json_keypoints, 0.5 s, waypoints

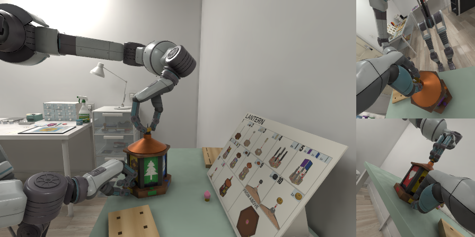R 541 -136 30, 47 48 -74, 52 53 67, 0, tips 21 44 153, 24 73 155, 9 54 93. L 601 -71 221, 1 -2 -100, 93 38 0, 16, tips 27 -39 153, 34 -77 155, 8 -75 154. Base. Camera 657 -726 371, 7 98 -18, 100 -7 2
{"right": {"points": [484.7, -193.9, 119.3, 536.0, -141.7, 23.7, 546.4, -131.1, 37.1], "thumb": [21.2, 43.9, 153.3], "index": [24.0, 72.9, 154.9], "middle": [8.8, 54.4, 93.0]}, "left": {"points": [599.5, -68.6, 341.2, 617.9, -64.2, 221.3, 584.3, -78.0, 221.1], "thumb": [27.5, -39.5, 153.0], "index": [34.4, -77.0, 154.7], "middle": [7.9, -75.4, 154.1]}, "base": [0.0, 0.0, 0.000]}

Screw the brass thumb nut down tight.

{"right": {"points": [485.6, -194.4, 116.4, 536.7, -142.8, 20.3, 547.1, -132.2, 33.6], "index": [24.9, 68.4, 154.0], "middle": [8.9, 54.5, 93.1]}, "left": {"points": [599.3, -68.5, 339.0, 610.6, -66.8, 219.1, 589.7, -71.1, 218.9], "thumb": [20.5, -59.1, 146.0], "index": [32.1, -65.2, 150.7], "middle": [8.8, -67.4, 150.7]}, "base": [0.0, -0.1, 0.000]}
